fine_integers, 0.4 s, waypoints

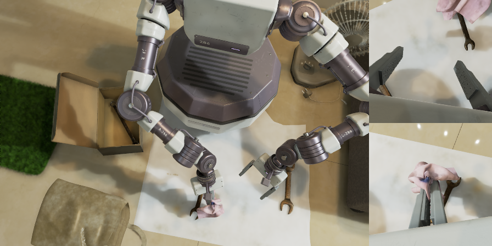R 579 102 122, 47 31 -83, 55 -83 0, 4. L 473 240 144, 38 -28 -88, -59 -81 0, 104. Camera 740 37 1233, -38 -10 -92, -26 97 0
57913,10207,12189,-27290,-8230,-8459,440,47328,24043,14449,27691,-8963,6959,10400

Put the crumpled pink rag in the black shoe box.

51129,-3445,15193,-28123,-6812,-7962,651,47332,24024,14462,27699,-8973,6960,10400
